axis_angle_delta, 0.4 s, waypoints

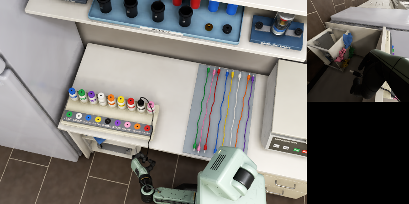R 328 306 652, 77 -40 -50, 43 90 -6, 17, tips 23 31 128, 23 82 130, 8 52 89, -14 48 80. Base. Camera -177 210 2530, 41 4 -91, 6 -100 -2

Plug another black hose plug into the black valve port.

position: 0.5 -0.3 -0.1; rotation: 0.29 -0.50 0.82 0.1; thumb: 0.0 0.0 0.0; index: 0.0 0.0 0.0; ring: 0.0 0.0 0.0
base: 0.0 0.0 0.0
